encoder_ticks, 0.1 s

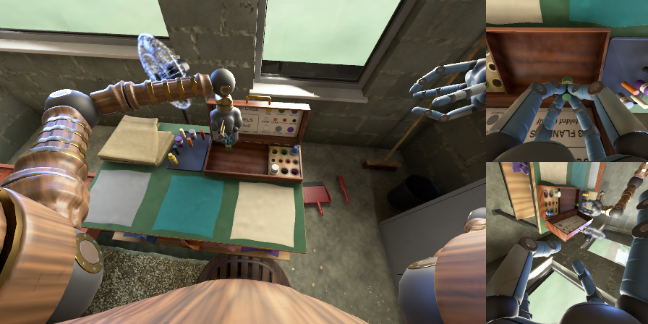R joints 69 57 -37 87 107 -115 -22, 609 -503 1243, 17 81 -56, 67 33 67, 40, tips 0 -30 179, 146 0 157, 0 30 179, -146 0 157. L joints 38 78 -96 107 77 -88 23, 635 106 973, 0 1 -100, -69 72 1, 13, tips 0 16 179, 17 0 179, 0 -16 180, -16 0 179. Torso joints 399. Camera 105 1 1630, 53 4 -85, 7 -100 0
2834,2701,1629,3036,3260,738,1800,40,0,-30,179,146,0,157,0,30,179,-146,0,157,2482,2935,960,3262,2922,1041,2310,13,0,16,179,17,0,179,0,-16,180,-16,0,179,399

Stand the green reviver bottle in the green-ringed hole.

2834,2700,1629,3037,3260,738,1800,40,0,-30,179,146,0,158,0,30,179,-146,0,158,2421,2932,969,3232,2921,1041,2339,0,0,9,175,7,0,175,0,-5,174,-7,0,174,399
